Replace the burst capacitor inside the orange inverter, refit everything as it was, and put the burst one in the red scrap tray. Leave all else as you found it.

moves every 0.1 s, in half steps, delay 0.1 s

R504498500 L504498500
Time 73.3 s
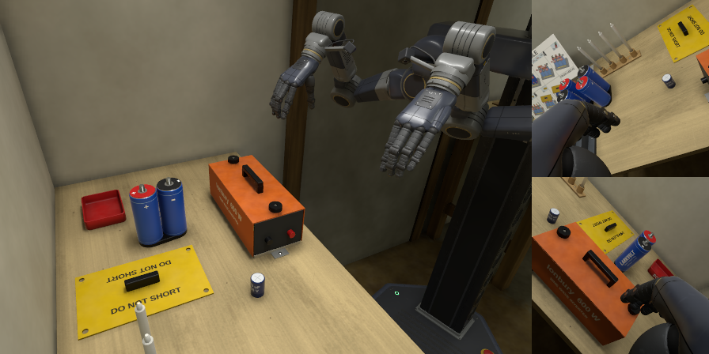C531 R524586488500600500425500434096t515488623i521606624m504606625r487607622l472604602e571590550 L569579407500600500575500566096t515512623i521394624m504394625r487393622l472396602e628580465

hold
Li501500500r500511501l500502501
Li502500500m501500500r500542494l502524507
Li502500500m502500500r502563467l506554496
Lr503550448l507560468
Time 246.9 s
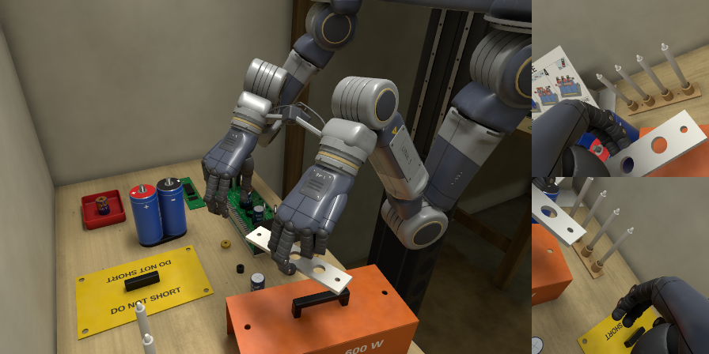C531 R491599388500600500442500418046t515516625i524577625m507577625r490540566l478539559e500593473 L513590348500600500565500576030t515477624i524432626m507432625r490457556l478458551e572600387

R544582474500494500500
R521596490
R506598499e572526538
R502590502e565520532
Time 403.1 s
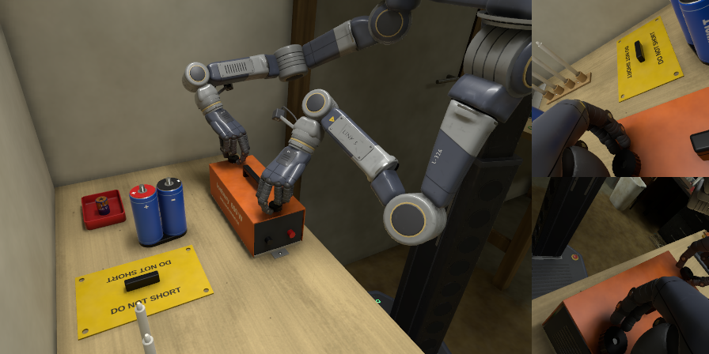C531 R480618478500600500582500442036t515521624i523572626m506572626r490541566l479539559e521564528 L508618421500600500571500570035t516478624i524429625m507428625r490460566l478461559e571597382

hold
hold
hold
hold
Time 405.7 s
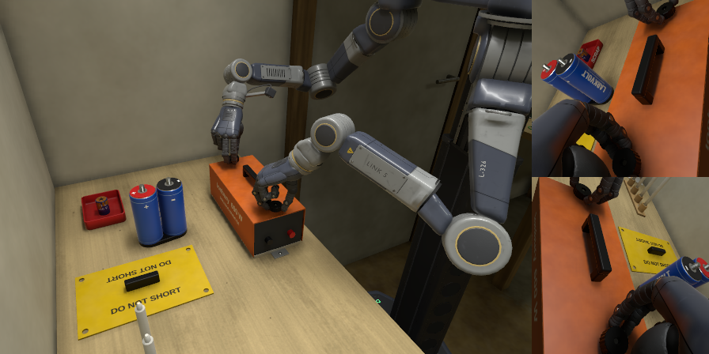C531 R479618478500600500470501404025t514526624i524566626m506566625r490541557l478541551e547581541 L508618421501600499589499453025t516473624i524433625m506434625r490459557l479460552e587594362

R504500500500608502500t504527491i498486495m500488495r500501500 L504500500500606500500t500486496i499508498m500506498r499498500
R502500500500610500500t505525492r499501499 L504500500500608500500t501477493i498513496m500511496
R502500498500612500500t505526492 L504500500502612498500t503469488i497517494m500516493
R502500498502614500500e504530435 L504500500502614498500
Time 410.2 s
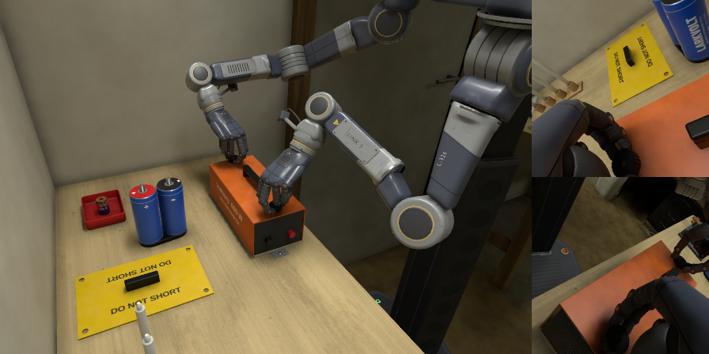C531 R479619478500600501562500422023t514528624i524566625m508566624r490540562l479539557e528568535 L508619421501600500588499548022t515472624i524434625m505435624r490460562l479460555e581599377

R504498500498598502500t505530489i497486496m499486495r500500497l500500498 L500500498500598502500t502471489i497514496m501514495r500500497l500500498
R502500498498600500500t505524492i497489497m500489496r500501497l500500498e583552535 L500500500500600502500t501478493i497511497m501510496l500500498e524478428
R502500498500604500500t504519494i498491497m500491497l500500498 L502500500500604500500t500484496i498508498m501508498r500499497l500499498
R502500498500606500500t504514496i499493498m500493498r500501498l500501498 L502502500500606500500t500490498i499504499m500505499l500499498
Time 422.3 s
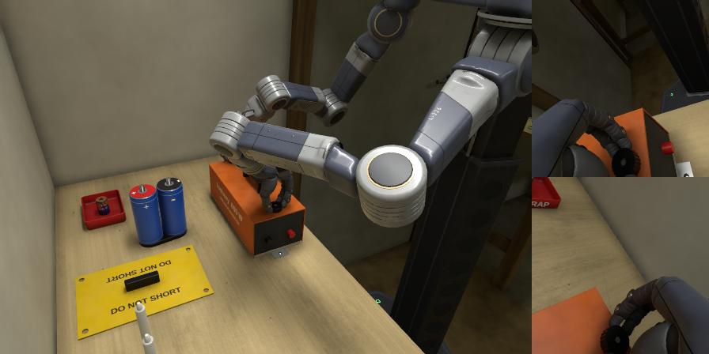C531 R480619478500600500416500555024t515527624i523567625m506566624r490543556l478542551e552595519 L508619421500600500432500427024t515472624i524434625m506434625r490457556l478458551e546565357

Rt503512497i500494498m500496499 Lt501489497i499506498m500507497
R500496500500496500500t500504499i500498499m500499499e493494507 L504500500500496500500t500496499i500502499m500502499
R500498500500486500500t499500500i500501500m500501500e501498512 L504500500500486500500t500500499i500499500m500499500
R502498500500446500500t499498500i499502500m500502500 L504500498500446500500t500501500i500497500m500498500e541518468
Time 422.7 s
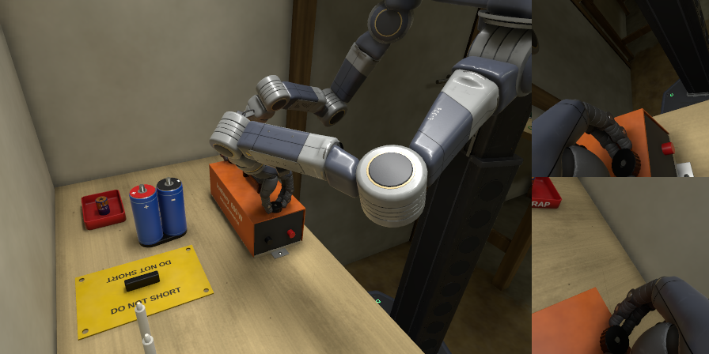C531 R480619478500600500415500552026t515526624i524567625m506567624r490543556l478542551e552595520 L508619421501600500433501425026t514474624i524434625m506433625r490457556l478458551e547566357

R504498500502406500500t500498499i500504500m500504500e555506547 L502500498498406502500t501502500i500496500m500497500
R504498500500388500500t500498499i500503500m500504500 L504498500498388502500t501503500i500496500m500496500
R504500500500384500500t500498500m500502500e524480568 L502498502500386500500
R502500502500388500500t500498500r500498504l500499503 L500498502502388500500i500501500m500498500
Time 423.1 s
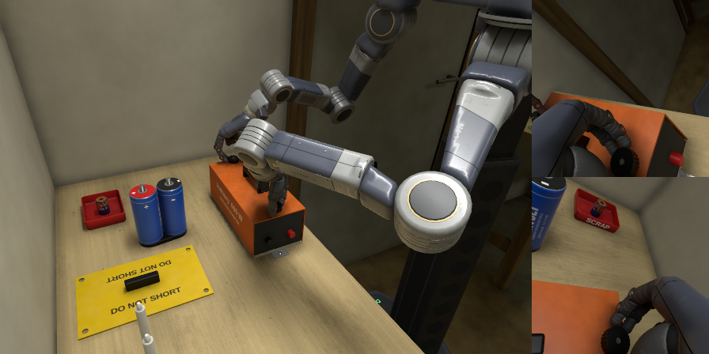C531 R480619478500600501401501486033t515523624i523571625m506571625r490543556l478542551e561594532 L509619420500600499497499400033t515477624i524429625m506429625r490457556l478458551e566574347

R500500504500392500500i500501500 L500500502500392500500t500501500i500501500m500499500r500500503l500502504
R500500502498394498500m500501500r500498507l501498506 L502500502500396500500t500501501i500500501r500501504l500501503
R502500502498394498500t500500501m500501501r500500504l501500504 L502498500500396500500r500502507l501502506
R502498502498394500500r500500503l500500503 L500498500500394500500
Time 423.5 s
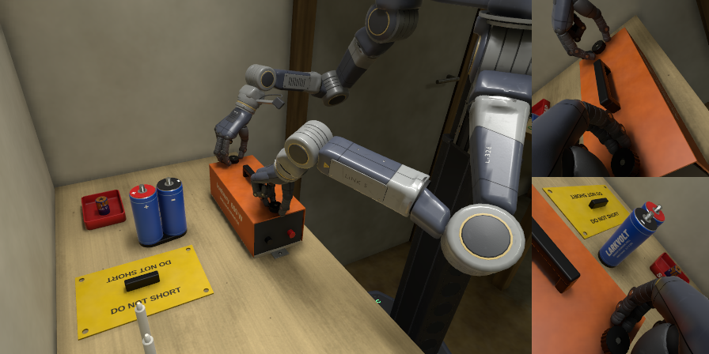C531 R480619478500600502435501424035t515521624i523571625m506571625r490541560l478540554e555585543 L508619421501600500563499422035t515478624i524429625m506428625r490458559l478460554e579582348

R500498500498392500500r500500502l500500502 L500498498498390500500r500501505l501501504
R500498498500394498500 L502500498498394500500r500500502
R502498498500400498500r500500502 L502502498498400500500r500500502l500500502
R502498500498406500500r500499501l501500501e422450455 L504504498498404498500e460518568
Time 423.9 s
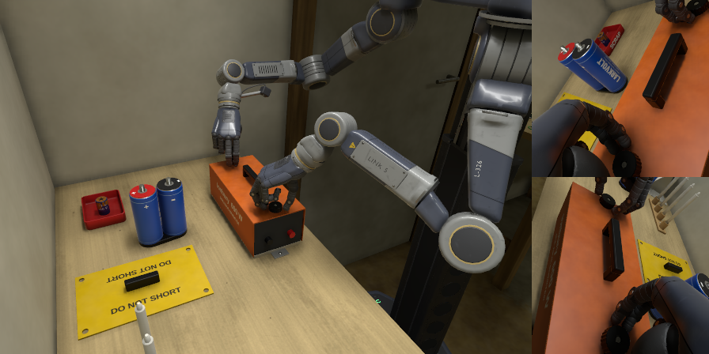C531 R480619478500600501509501400035t515522625i523571625m506572625r490541564l478540558e538573543 L508618421500600501600500491035t515478624i524429626m506428625r490460565l479461559e587596367

R502498500500406500500r500499501 L506504497498406498500
R502498498500406500500l500499501 L504502498498406498500
R502498498500430500500 L504500500498430498500
R502498500500468500500 L502498500498468500500
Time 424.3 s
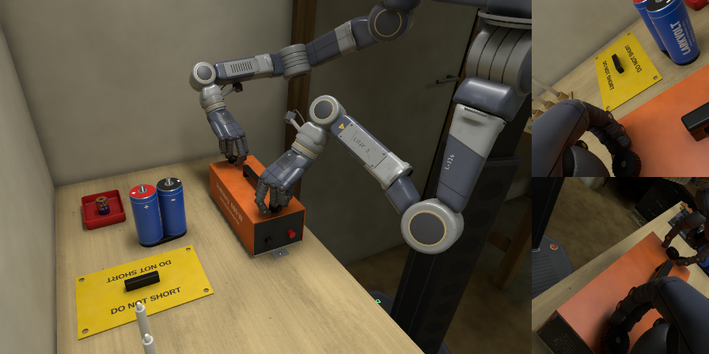C531 R479619478500600500577500437035t515522625i523571625m506572626r490540565l479539559e520562529 L508619421500600501576500565035t515478624i524429626m506428625r490460566l478461560e573597381

hold
Rr500500501
hold
L502500500
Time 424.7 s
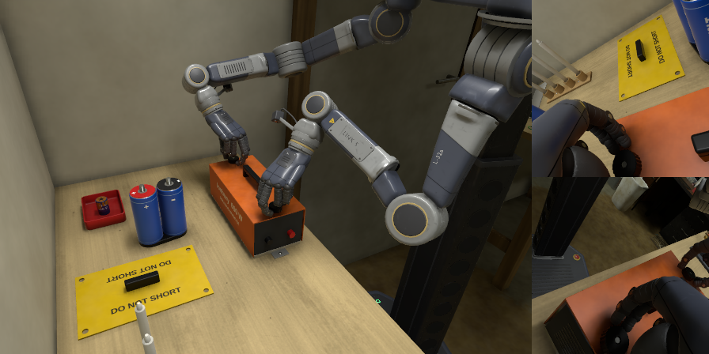C531 R480619478500600500582500443035t515522625i523571625m506572626r490540566l478539560e520561528 L508619421500600500571500570035t515478624i524429626m506428625r490460566l478461560e572597382

Rt500506500i500497501m500494500 Lt500495500i500506500m500505500
hold
Rt500506500i500496500m500494500 Lt500495500m500505500
Rt500502499i500499499m500499499 Lt501494499i499504499m500502499
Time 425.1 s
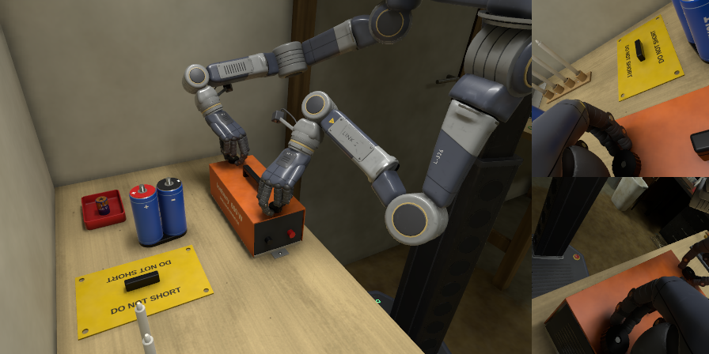C531 R479619478500600500582500443028t515525625i523569626m506568626r490540566l478539560e520561528 L508619421500600500571500570028t515476625i524433626m506432625r490460566l478461560e572597382

Rt502521493i499490497m500490495r500500498l501501499 Lt502481495i498510497m500508497r500500498l501500498
Rt504536485i498483495m500483492r500500497l501500497 Lt503471490i498515495m499512495r500500497
R504498498500510500500t505541481i498480494m499480491l501500497 L502500498500508500500t503473490l501499497
R504498498500546502500t506541480i498480493m499479490r500500497l501500497e525514534 L502500498500544498500t502473490i498515495m500512495r500500497e532504473
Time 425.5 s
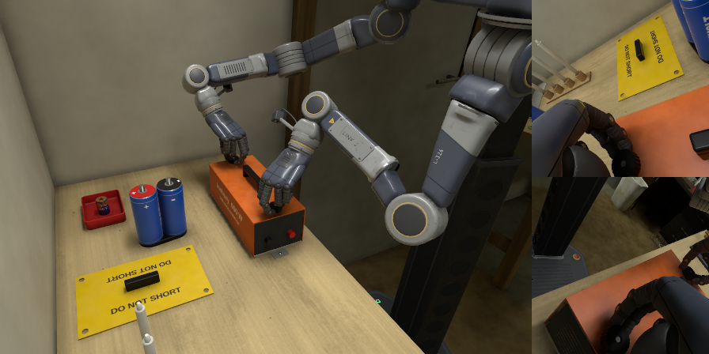C531 R479619478500600500580500440023t514528624i523567625m506566625r491540564l479539557e520562529 L508619421500600500573500568024t515473624i524435625m505434624r490460563l479461557e573597382

R504498500500580502500t506539481i498481493m499481491r500500497 L502500498500580498500t502472490i497515495r500500497l501500497
R504498500500594500500t506535485i498484495m500484493l500500498 L502500498500596500500t503471489i497516495m500512495l500500498e577510459
R504498498500598500500t505529489i498487496m500486495r500500497l500500498 L502500498500598502500t503472490i498515495m500512496r500500497l500500498e562498450
R502500498500600502500t505523492i498490497m501489496l500500498 L502500500502600502500t501476492i498513496m500510497l500500498
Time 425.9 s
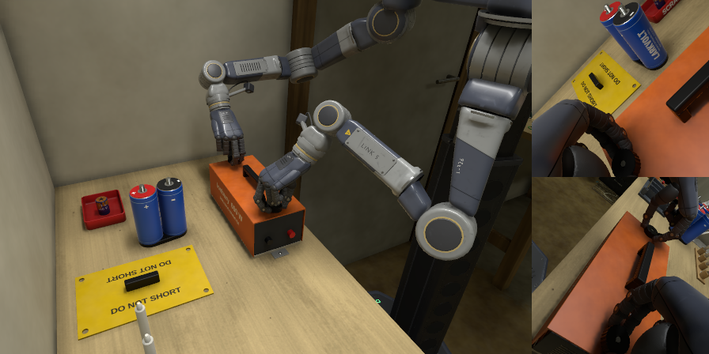C531 R479619478500600501526501403023t512528624i525566625m505566625r491540561l479539554e534570541 L508619421501600499600499509024t517473624i524435625m506435624r490460560l479460555e586598372

R504500498500602502500t507518495i498493498m500491497r499500497l500501498e585548534 L502500500502604500500t499479494i498512497m500508498r500499497l500499498
R502500498500604502500t506513497i498496499m500494498l500501498 L502500500502606500500t499482495i498510498m500506498l500499498
R502500498498606500500t506511497i498497499m500494498r500501498 L504502500502606500500t498484496i499509498m500506498r500499498l500499498
R502498498498608502500t506514497i498496499m500493498l500501499 L504502500502606500500t497488497i499508498m500504499r500499498
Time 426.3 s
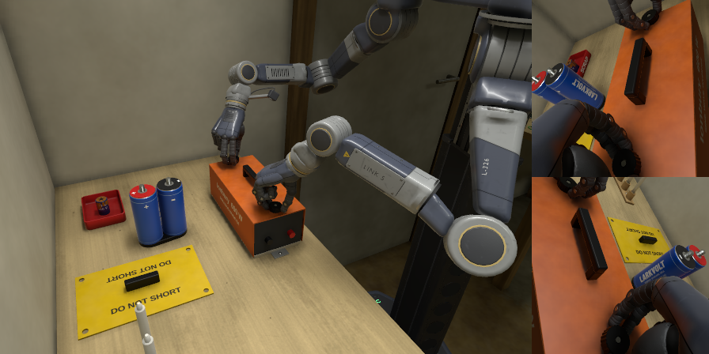C531 R480619478500600500450501413024t513527624i524566625m506567625r490540558l479540552e552581545 L508619421500600500577499436024t518473624i524434626m506434625r490459557l478459552e583587353

R502498498500606502500t507517496i498494499m500491497r500501499 L504502500500606500500t495490497i499508498m500503499l500499499
R500498498500606502500t508525492i498489497m500487495r499502499l500501499 L500500498500608500500t493490497r500498499
R502498498500610500500t510526490 L502500500502612498500t493488497i499510497m501505498
R504498496500616500500t512524492m499490496e487534425 L502500498502616500500t493483495i499512496m500507497
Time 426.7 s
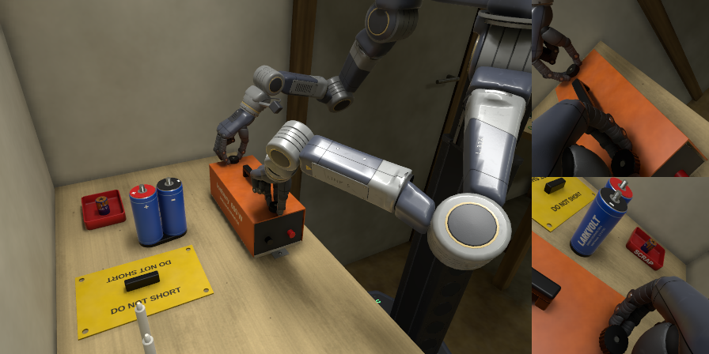C531 R479619479500600500403500476021t507529623i524566625m507565625r490542556l478541551e561593534 L509619421501600499506499400024t520473624i524435626m506434625r490457556l478458551e566574347

R504498496502618500500t516520494i498490497m499491496r500501499 L500500498502618500500t492480493i499512496m500509496
R503496492502616502500t517517495i498492497m500496498e432498434 L502498500500618500500t494479493m500509497
R503496490502584502500t516513496i498494498m500498499e440490453 L498498500502584500500t492478493m501510497
R501496488502536502500t515509498i499495499m500502501 L498498502502536500500t490477492i498512496m501510496
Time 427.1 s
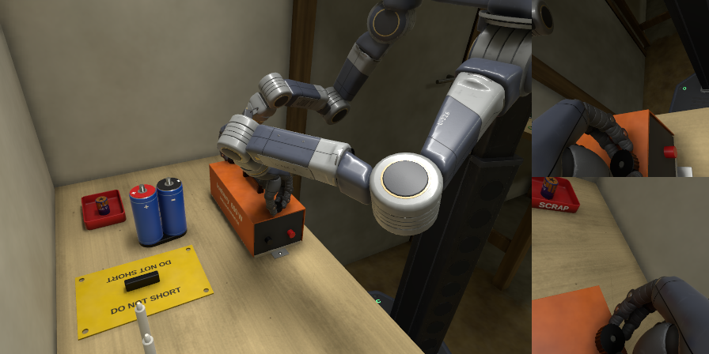C531 R480619479500600500415500552017t506532622i523566625m506561623r490543556l478542551e552594521 L508619421501600500435501424021t523471624i525436625m505435625r490457556l478458551e547565356

R499496488i499493499 L502498500500510500500t486479492
Ri499493498 L502498500t484481493i498511497m501508497
Rt514507499i499494498m500499499 Lt492485496i498509498m501506498
Rt506503500i500497499m500499500 Lt494493498i499504499m500503499
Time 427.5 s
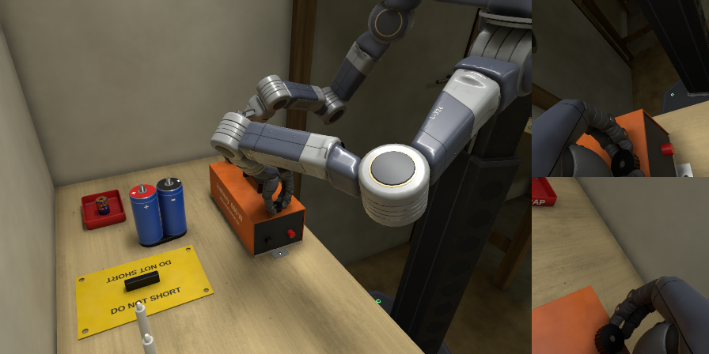C531 R480619480500600501417500555018t506532622i523567625m506562624r490543556l478542551e551594520 L508619421501600500432501426022t524471624i524435626m506435625r490457556l478458551e547565357

Rt501500500i500501500m500501500 Lt500500499i500500499m499500500
Rt501499500i500502500m500502500 Lt499502500i500499500m500498500
Rt502497500i500503500m500504500 Lt499503500i500498500m500497500
Rt503497500i500504500m500504500 Lt499504501i500497500m501496500
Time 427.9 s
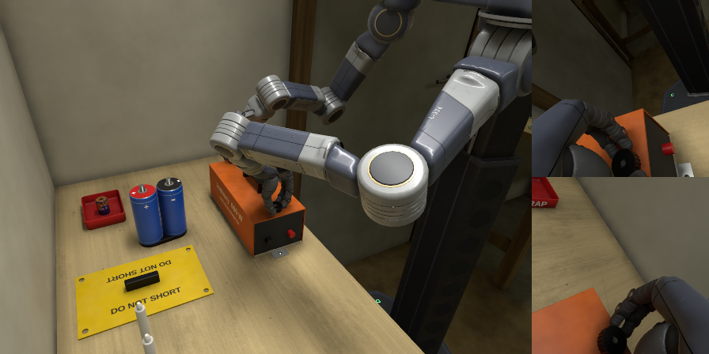C531 R480619478500600500417500555024t504528622i523569625m506565624r490543556l478542551e550594520 L508619421500600501432501427027t524474624i525433626m505432625r490457556l478458551e546565357

Rt506490501i500510501m500510501r500498502l500499501 Lt496510501i500490500m501490500r500501502l500501501
Rt509485502i500510501m501514501r500498506l501498505 Lt494511501i499487500m501487500r500502506l501502505
Rt509487501i501506500r500500505l500499504 Lt493508500i499491500m500492500r500501504l500501504
Rt505494501m500505501r500500503l500499503 Lr500503504l501502504
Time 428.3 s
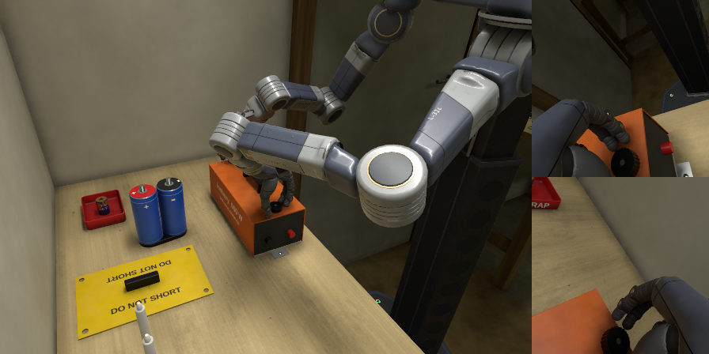C531 R479619478500600500416499555046t511516624i523579626m506577625r490541560l479540554e550594520 L508619420501600500432501427047t520483625i524422626m506421625r490458560l478460554e546565357

Rt502500500r500500502l500500502 Lt497501500r500502504l501502503
Rm500499500r500500502 Lt498501500l501501503
Rr500500502l501500502
R502484500r500500502 L502484500r500500502
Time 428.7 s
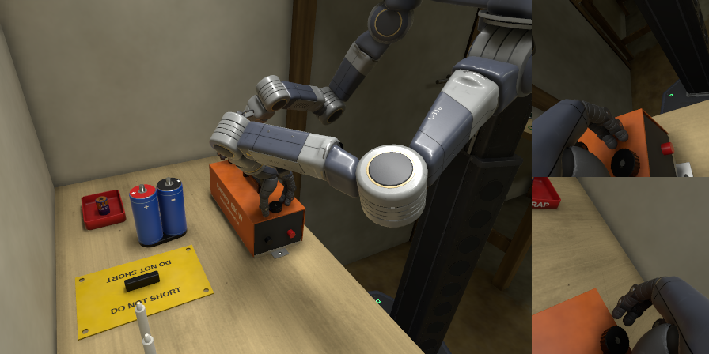C531 R479619478500600501416499555050t515514624i524579625m506579625r490541563l478540557e550594520 L508619421501600500431501427051t515486625i524420626m506420625r490460564l479461558e546565357

R502462500r500500502l500500502 L502462500l500500501
R511440511500490500500r500500502l500500502 L516440503500490500500r500499501
R524428524500474500500 L534428503500476500500r500499501e523488464
R535424535500466500500r500499501 L549424504500466500500e536492455
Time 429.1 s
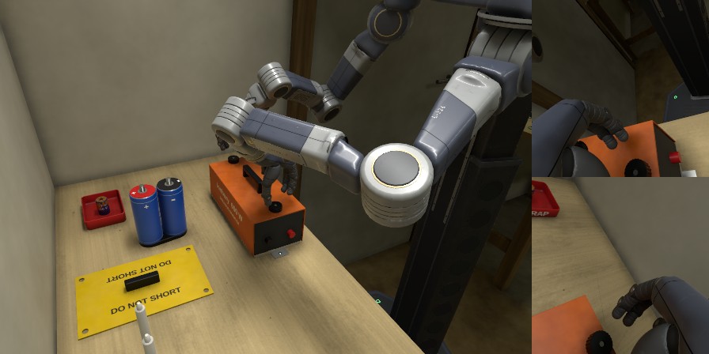C531 R481607480500600501412499547050t515514624i524579625m506579625r490541565l478539559e549592523 L511608421501600500438501422051t515486625i524420626m506420625r490460566l479461559e549562352

R540428541500462500500r500499501e518492543 L557428505500460500500e542498456
R531442533500466500500 L547442504500466500500
R522462522500476500500 L530462503500478500500
R511480513500488498500 L516480503500488498500
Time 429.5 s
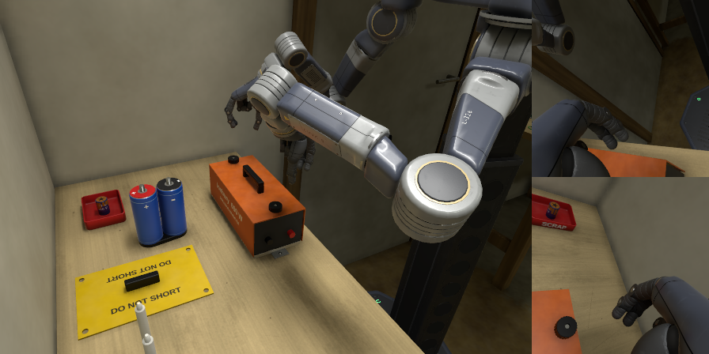C531 R488595487499600500403499524050t515514624i524579625m506579625r490540566l478539559e553591530 L521595422500600500458500409051t515486625i524420626m506420625r490460566l479461559e556562345

hold
hold
hold
hold
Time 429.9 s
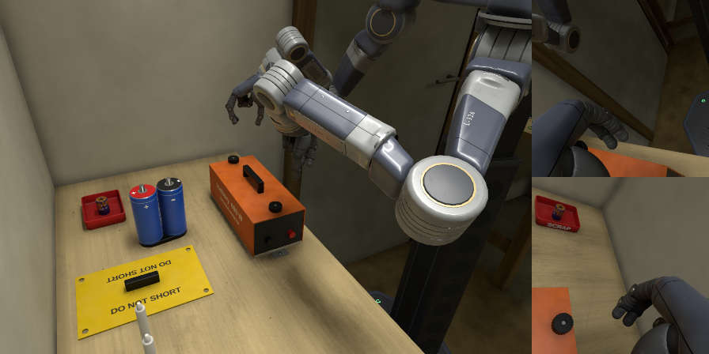C531 R488594488500600500403500523050t515514624i524579625m506579625r490540566l478539559e552591530 L521594422501600500460500408051t515486625i524420626m506420625r490460566l479461559e557562345

hold
L502498500
L502498502
hold
R504498502
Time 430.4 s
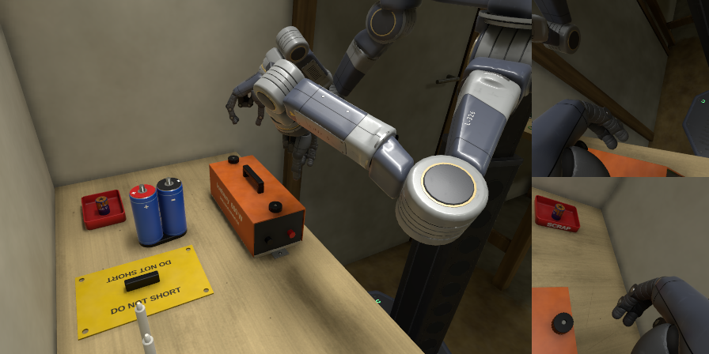C531 R489594488500600500403500523050t515514624i524579625m506579625r490540566l478539559e552591530 L522594422501600500460501408051t515486625i524420626m506420625r490460566l479461559e557562345

R504498502
hold
hold
hold
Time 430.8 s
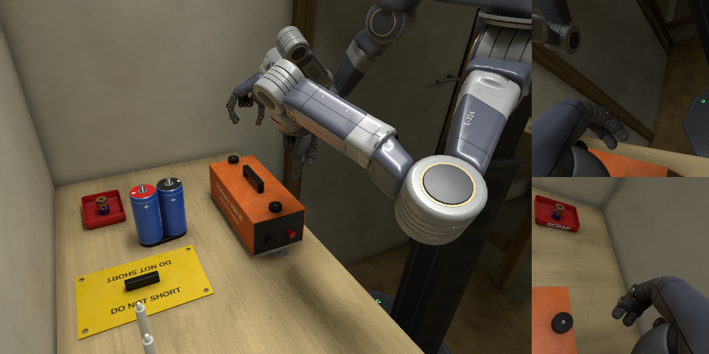C531 R489594488500600500403500523050t515514624i524579625m506579625r490540566l478539559e553591530 L522594422501600500460500408051t515486625i524420626m506420625r490460566l479461559e557562345

hold
hold
hold
hold
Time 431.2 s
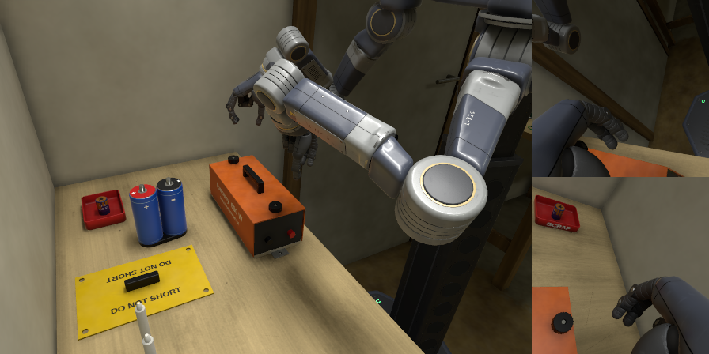C531 R489594488500600500403500523050t515514624i524579625m506579625r490540566l478539559e553591530 L522594422501600500460500408051t515486625i524420626m506420625r490460566l479461559e557562345

hold
hold
hold
hold
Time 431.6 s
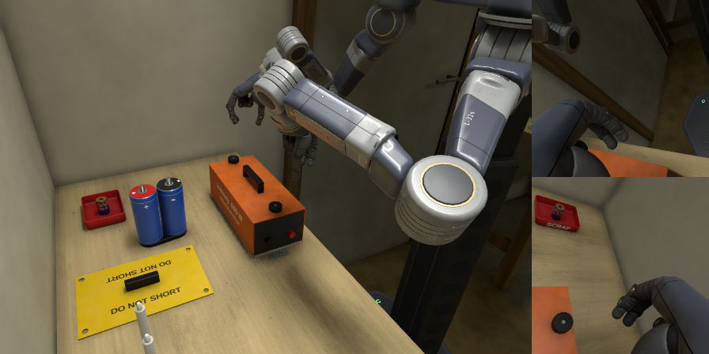C531 R489594488500600500403500523050t515514624i524579625m506579625r490540566l478539559e553591530 L522594422501600500460500408051t515486625i524420626m506420625r490460566l479461559e557562345

done
